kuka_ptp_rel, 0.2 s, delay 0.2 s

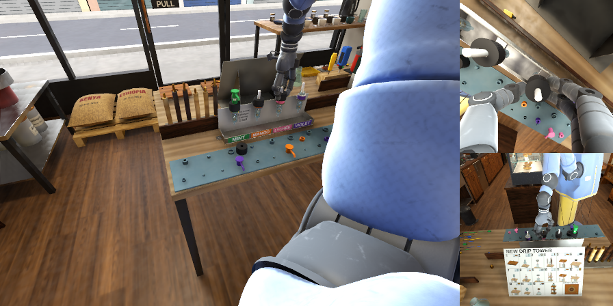R joints -20 147 -36 99 -17 42 -157, 562 -822 971, 1 -3 -100, 15 -99 3, 36, tips 0 -29 176, 15 29 178, -15 29 178. Torso joints 550. Base. Camera 114 -67 1373, 54 -52 -66, -70 -71 0

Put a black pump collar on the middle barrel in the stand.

PTP_REL {A1 -0.01, A2 -0.03, A3 0.04, A4 -0.04, A5 -0.06, A6 0.02, A7 -0.02}
GRIP(21.4)
